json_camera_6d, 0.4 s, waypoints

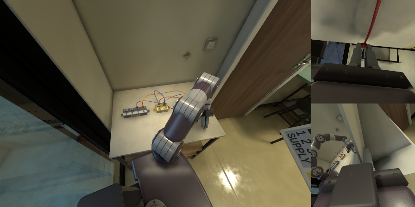R 584 367 235, 10 -63 77, 85 46 26, 7. L 342 157 767, 3 99 14, 100 -3 0, 14. Base. Head 70 52. Camera 745, 0 -61 -79
{"right": {"position": [0.584, 0.367, 0.235], "rotation": [0.522, -0.624, -0.581, 0.846, 0.463, 0.263], "gripper": 0.007}, "left": {"position": [0.342, 0.157, 0.767], "rotation": [-0.005, -0.140, 0.990, 1.000, -0.031, 0.000], "gripper": 0.014}, "base": [0.000, 0.000, 0.000], "head": [1.221, 0.907]}

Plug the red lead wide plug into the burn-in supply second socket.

{"right": {"position": [0.583, 0.367, 0.234], "rotation": [0.517, -0.618, -0.593, 0.850, 0.456, 0.266], "gripper": 0.000}, "left": {"position": [0.310, 0.043, 0.665], "rotation": [0.100, -0.384, 0.918, 0.951, -0.234, -0.201], "gripper": 0.000}, "base": [0.000, 0.000, 0.000], "head": [1.219, 0.908]}
